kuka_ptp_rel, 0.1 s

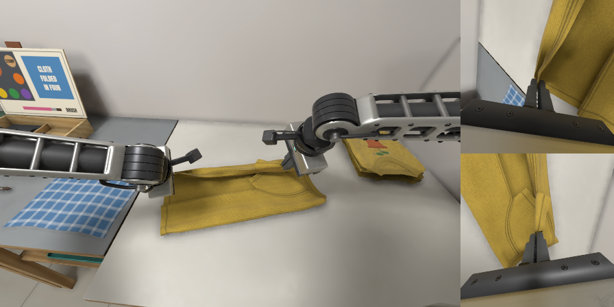R joints 97 64 -105 129 -115 73 -20, 415 -235 881, 38 0 -92, 92 0 38, 2. L joints 96 28 -116 114 -134 69 11, 479 81 840, 59 0 -81, -81 0 -59, 4. Torso joints 352. Base. Head -12 43. Camera 121 -17 1231, 72 -15 -68, -21 -98 0

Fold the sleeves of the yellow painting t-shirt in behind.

R: PTP_REL {A1 -1.40, A2 0.32, A3 -0.77, A4 1.14, A5 -3.10, A6 -0.48, A7 1.71}
R: GRIP(3.0)
L: PTP_REL {A1 -0.53, A2 -0.10, A3 -0.41, A4 0.56, A5 -1.96, A6 0.61, A7 1.31}
L: GRIP(4.7)
